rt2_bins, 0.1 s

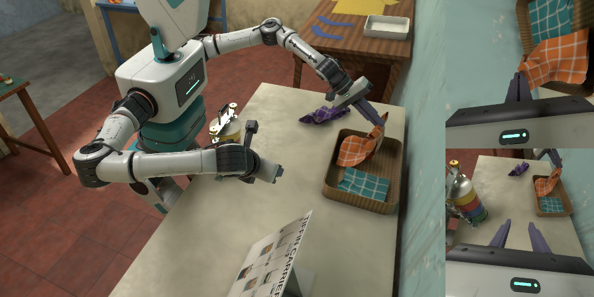R 506 -237 228, 14 69 -71, 98 -20 0, 49. L 783 144 177, 78 -13 -61, -60 10 -79, 3. Base. Camera 661 -837 855, -33 67 -66, 92 39 -6

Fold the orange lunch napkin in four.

0 128 128 128 128 128 128 157 133 128 122 128 124 131 255 128 128 128
